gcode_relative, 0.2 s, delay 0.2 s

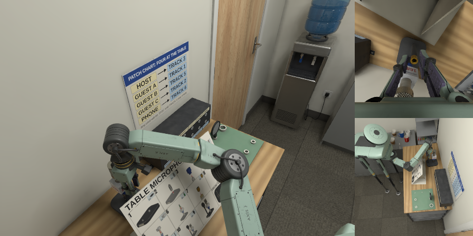R 705 66 177, 0 0 -100, -58 81 0, 26. Base. Camera 266 166 828, 62 -45 -64, -62 -78 -6

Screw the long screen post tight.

G91 G1 X0.1 Y-0.3 Z0.3 A0.2 B0.0 C0.1 S9.4
